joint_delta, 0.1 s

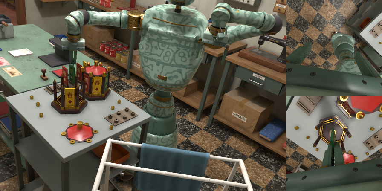R joints 84 71 -69 98 132 -126 42, 448 -428 256, 0 -1 -100, -49 87 -1, 4. L joints 147 54 -114 120 162 -114 99, 353 239 408, 0 1 -100, 0 -100 -1, 110. Torso joints 369. Base. Camera 1612 238 852, -85 -20 -50, -30 95 13

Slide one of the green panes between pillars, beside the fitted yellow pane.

R534445477485513486624496 L501500500500501500500500 B500500500
